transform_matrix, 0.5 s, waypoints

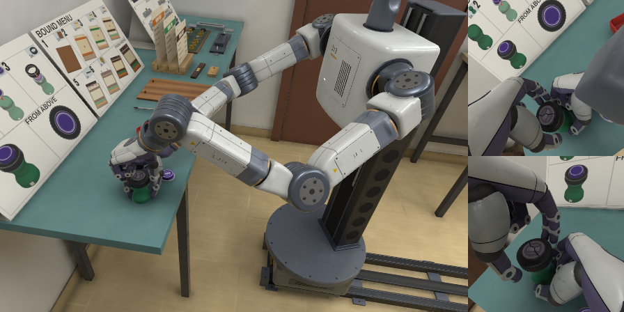R 710 206 14, 14 72 -67, 98 -20 0, 24, tips 14 20 124, 14 73 125, 6 45 63, -10 43 56, -22 41 51. L 711 209 71, -1 1 -100, -87 49 2, 60, tips 15 -9 124, 24 -84 125, 6 -84 126, -10 -40 66, -21 -40 59. Base. Camera 649 791 599, -21 -75 -63, -97 22 7
right matrix: 0.132 0.981 0.145 0.710 0.662 -0.196 0.724 0.206 0.738 0.000 -0.675 0.014; gripper: 0.024; thumb: 0.014 0.020 0.124; index: 0.014 0.073 0.125; middle: 0.006 0.045 0.063; ring: -0.010 0.043 0.056; little: -0.022 0.041 0.051
left matrix: -0.487 -0.874 -0.012 0.711 -0.874 0.486 0.012 0.209 -0.004 0.016 -1.000 0.071; gripper: 0.060; thumb: 0.015 -0.009 0.124; index: 0.024 -0.084 0.125; middle: 0.006 -0.084 0.126; ring: -0.010 -0.040 0.066; little: -0.021 -0.040 0.059
base: 0.000 0.000 0.000

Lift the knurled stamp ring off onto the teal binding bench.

right matrix: 0.131 0.981 0.145 0.710 0.663 -0.195 0.723 0.206 0.737 0.001 -0.675 0.013; gripper: 0.009; thumb: 0.016 0.056 0.111; index: 0.021 0.036 0.111; middle: 0.006 0.044 0.062; little: -0.022 0.042 0.051
left matrix: -0.882 -0.471 -0.003 0.712 -0.471 0.882 -0.002 0.209 0.004 -0.001 -1.000 0.072
